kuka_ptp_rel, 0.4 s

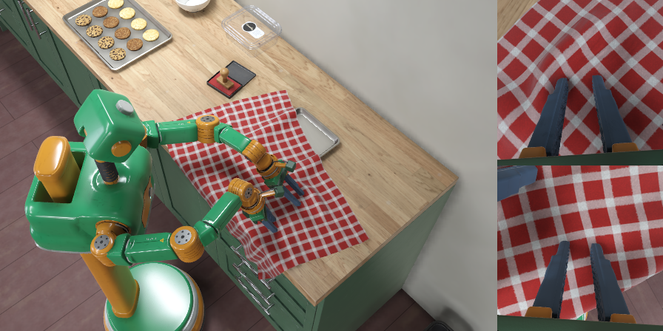R joints 104 5 -95 65 -93 77 51, 491 -1 926, 38 7 -92, 18 -98 0, 24. L joints 80 22 -61 73 -126 78 30, 563 95 926, 59 -14 -80, -23 -97 0, 28. Torso joints 713. Camera 520 -808 2439, -6 55 -83, 100 8 -2

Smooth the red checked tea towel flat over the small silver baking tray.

R: PTP_REL {A1 -2.03, A2 -1.01, A3 -0.75, A4 -3.58, A5 -5.01, A6 -8.09, A7 -4.12}
L: PTP_REL {A1 -0.49, A2 -0.65, A3 -0.22, A4 -5.57, A5 -3.71, A6 -6.20, A7 0.23}
